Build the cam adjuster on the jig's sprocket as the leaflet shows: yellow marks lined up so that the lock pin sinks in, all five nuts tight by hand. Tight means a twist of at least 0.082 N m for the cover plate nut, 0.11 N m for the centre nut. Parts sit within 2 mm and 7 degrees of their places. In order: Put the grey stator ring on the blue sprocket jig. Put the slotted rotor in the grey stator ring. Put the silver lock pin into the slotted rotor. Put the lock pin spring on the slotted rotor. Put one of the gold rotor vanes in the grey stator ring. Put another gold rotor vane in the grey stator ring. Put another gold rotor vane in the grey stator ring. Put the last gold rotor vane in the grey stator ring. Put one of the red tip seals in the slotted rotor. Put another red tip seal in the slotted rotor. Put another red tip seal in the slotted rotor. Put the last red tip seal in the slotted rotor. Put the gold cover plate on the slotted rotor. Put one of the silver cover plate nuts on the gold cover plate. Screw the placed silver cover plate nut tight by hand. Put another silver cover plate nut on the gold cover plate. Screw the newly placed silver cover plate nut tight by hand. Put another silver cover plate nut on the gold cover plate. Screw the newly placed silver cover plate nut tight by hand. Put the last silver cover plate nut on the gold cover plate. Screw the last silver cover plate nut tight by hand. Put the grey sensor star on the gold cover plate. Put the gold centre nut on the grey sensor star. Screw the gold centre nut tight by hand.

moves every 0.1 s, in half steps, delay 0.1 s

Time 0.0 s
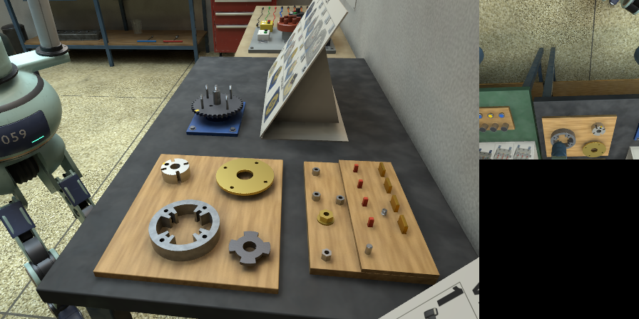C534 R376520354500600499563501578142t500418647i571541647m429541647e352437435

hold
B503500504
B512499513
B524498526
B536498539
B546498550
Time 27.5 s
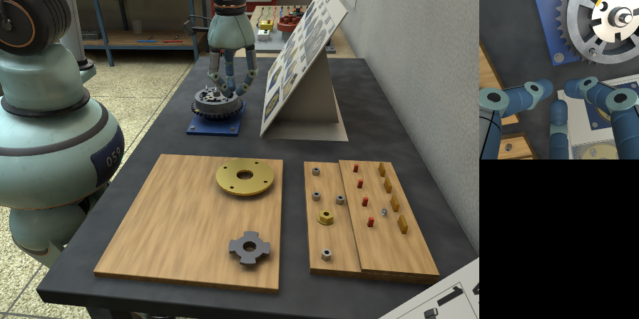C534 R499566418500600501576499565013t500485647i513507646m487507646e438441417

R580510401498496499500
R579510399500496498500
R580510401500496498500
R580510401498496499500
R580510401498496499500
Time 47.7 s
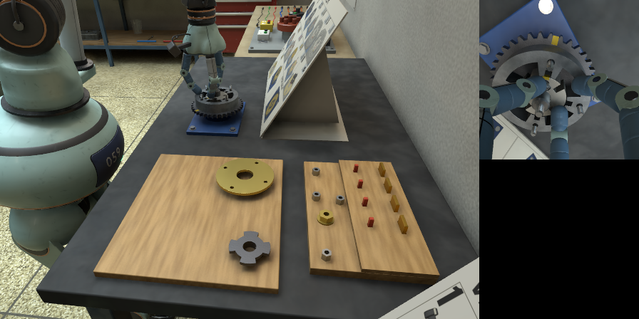C534 R481575441500600500461500592028t500478646i519511647m481511647e435440423

hold
R500502500
Rt500500501
hold
hold
R500500500
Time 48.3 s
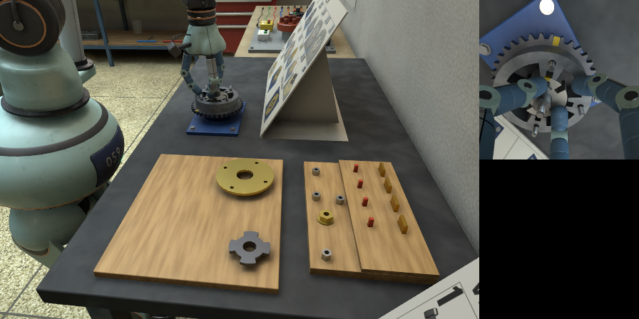C534 R481575441500600500461500592028t500479647i519511647m481511647e435440423

R500498500
R500498500
R500496500
R499498502t500500499
hold
R499502502
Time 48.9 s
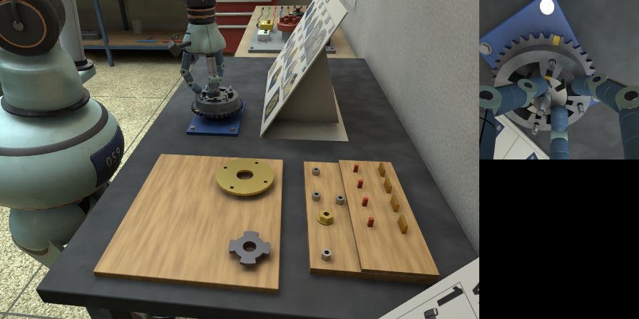C534 R481574441500600500461500592028t500478647i519511647m481511647e435440423

R500502502
hold
R500502500
hold
R500502500
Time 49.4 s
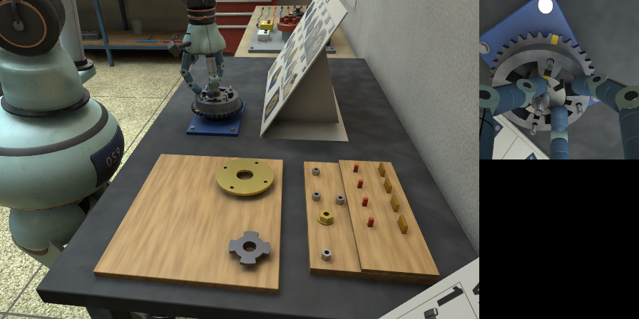C534 R481575442500600500461500592028t500478646i519511647m481511647e435440423

R500502500
R502504500
hold
R500502500
Rt500500501
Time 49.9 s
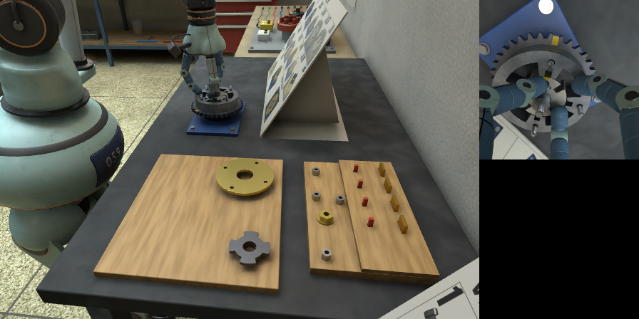C534 R481575441500600500461500592028t500478646i519511646m481511647e435440424

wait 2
R500502500
hold
R500502498
R501502498
R501500498
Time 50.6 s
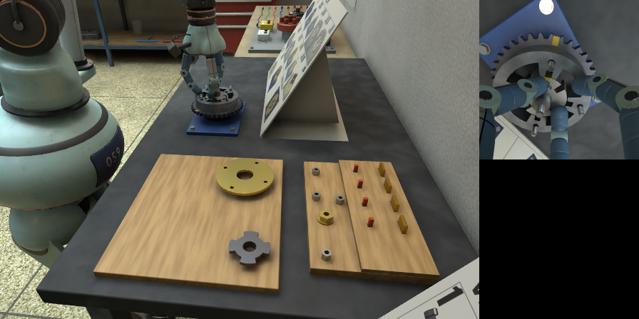C534 R481575441501600500461500592027t500479647i519511647m481511647e435440423

R501500498t500499500
R501500496
R501498496
hold
hold
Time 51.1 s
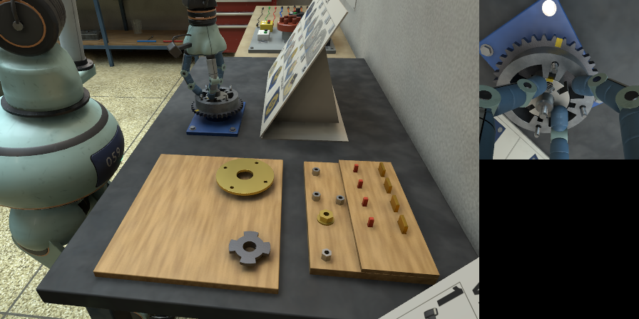C534 R481575440500600500461500592028t500478647i519511647m481511647e435440423

hold
R500496502
R499492504
R497490507
R497492507
R498494509
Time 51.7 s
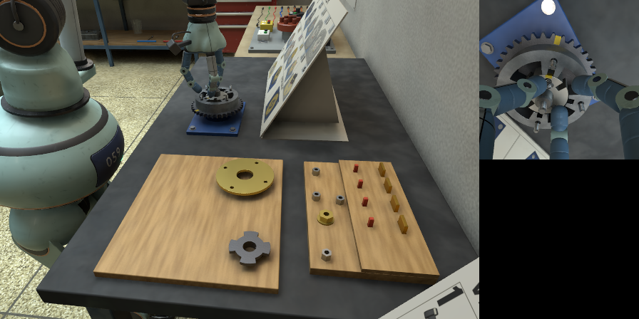C534 R481573441500600500461500592028t500478647i519511647m481511647e434440423

R496496509
R497500507
R499502504
R500504502
R500504498
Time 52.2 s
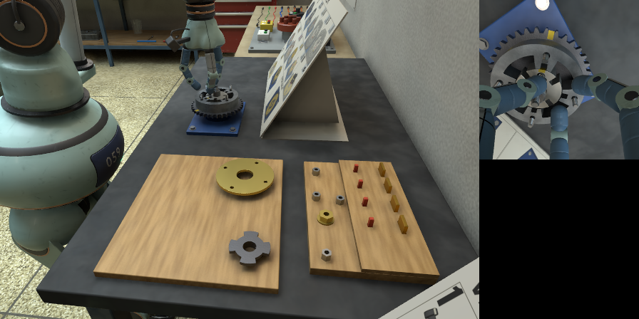C534 R481573443500600500461500592028t500478647i519511647m481511647e433440423

R500504498
R500502498
hold
R501500498
hold
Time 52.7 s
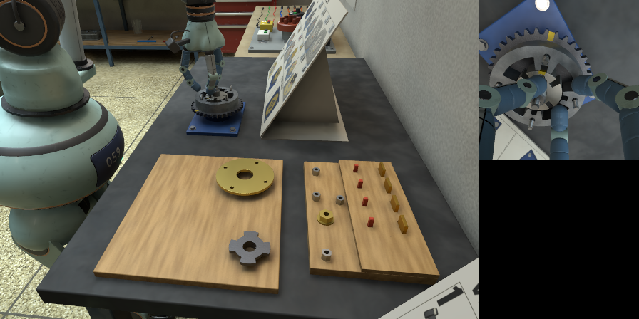C534 R480573443500600500461500592028t500478647i519511647m481511647e434440423

R501498498
hold
R501500498
hold
R500500500
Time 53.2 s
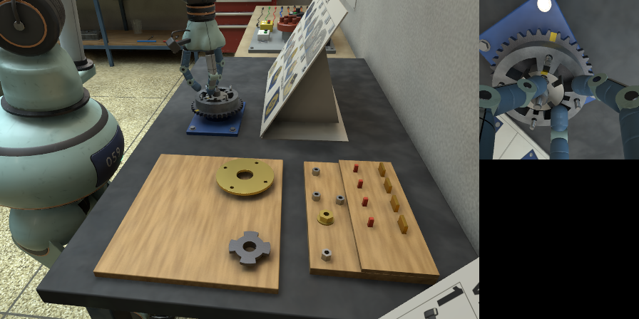C534 R481573442500600500461500592028t500478647i519511647m481511647e434440423

hold
hold
R499498502
R499496502
R497498505
R497500507
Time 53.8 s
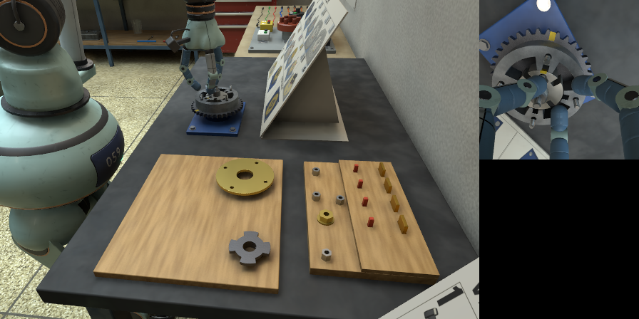C534 R481573442500600500461500592028t500478647i519511647m481511647e433440423

R499502504
R500504500
hold
R500502498
R501502498
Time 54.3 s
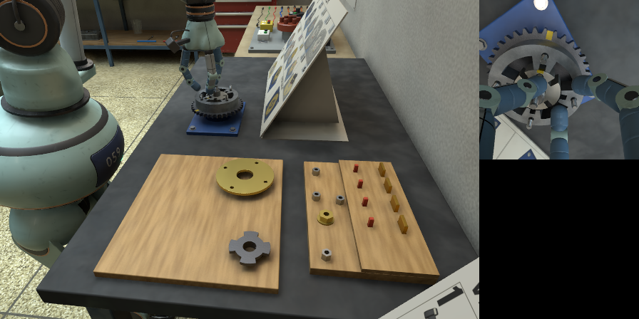C534 R480573443500600500461500592028t500478647i519511647m481511647e434440423

hold
R500502500
hold
hold
hold
hold
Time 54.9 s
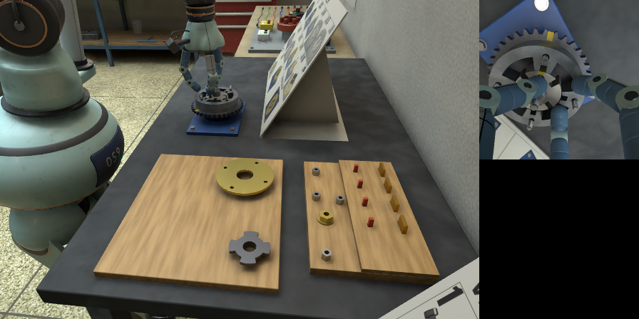C534 R480573443500600500461500592028t500478647i519511647m481511647e434440423

R502502500
R501502498
R501500498
R501500498t500499500
R501500498
R501500498
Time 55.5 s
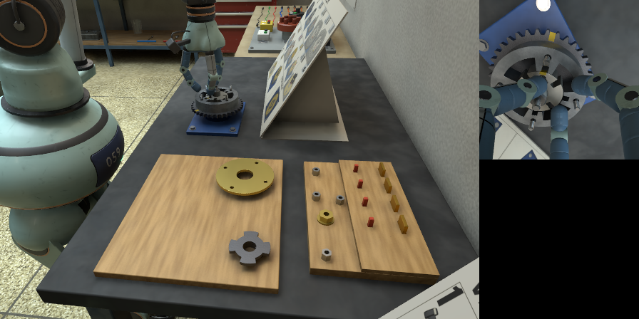C534 R481573442500600500461500592028t500478647i519511647m481511647e434440423

hold
R500500498
hold
hold
hold
R505472495500504500500t500505500i496497500m504497500
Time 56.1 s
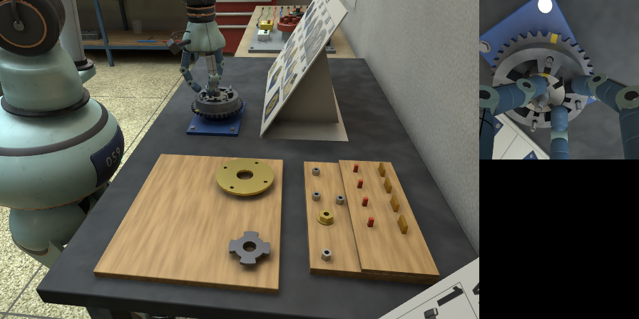C534 R481574442500600500461500592028t500477647i519511647m481511647e434440423

R512448483500514500500
R529458450500540500500t500505500i496497500m504497500
R550484416498566500500t500503499i495497498m505497498
R564500397499580502500t500510495i486493493m513493493
R568508394498582500500t500504499i495498498m505498498
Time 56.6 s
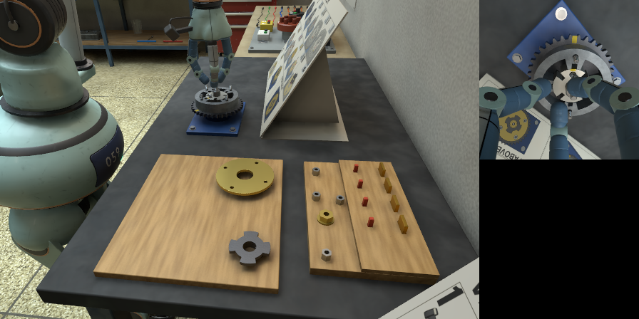C534 R487566431501600500488500599017t500483646i515508646m486508646e430438420

R567512390498586500500t500507497i492495496m508495496
R565512390498586500500t500494503i506503504m494504504
R569512391498586499500t500495503i506504504
R574512396498586499500
R581512399498588499500i503502501
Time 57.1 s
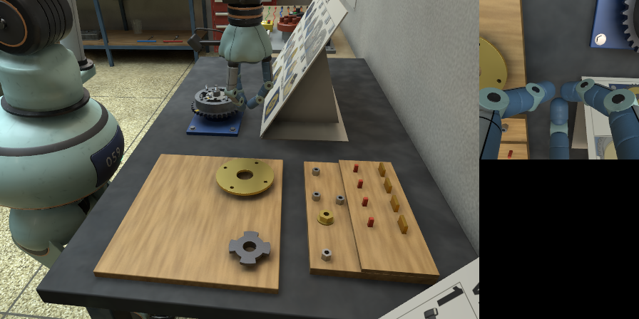C534 R507568400500600501568500574012t500485646i512507646m488507646e448446410

R586514402498590500500
R594514412498590500500
R602514425496588499500
R614514442496584499500
R621514463498580499500
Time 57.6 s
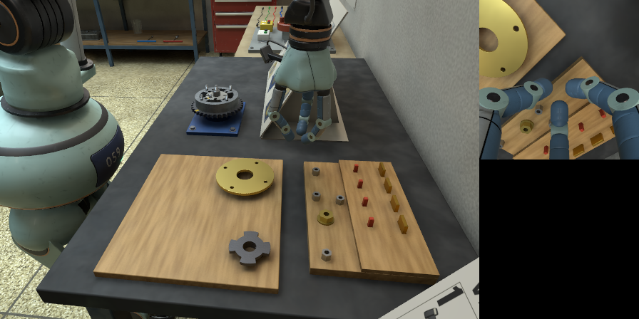C534 R529571378499600500600501508015t500484647i514508646m487508646e462458401

R625514481498576499500
R619516493498566499500
R592532497500550498500
R562544500500534498500
R529534501500516498500
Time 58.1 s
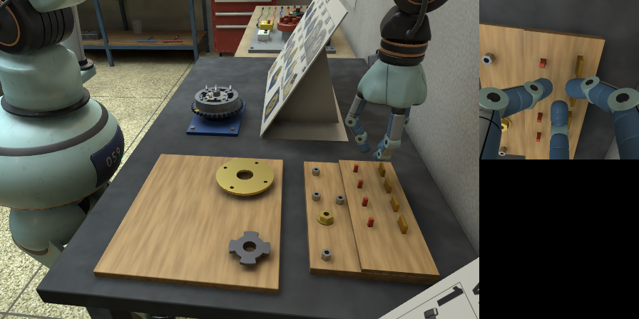C534 R559576372499600500584501446015t500484647i514508646m487508646e482483396

R511518502
R502506501
hold
hold
hold
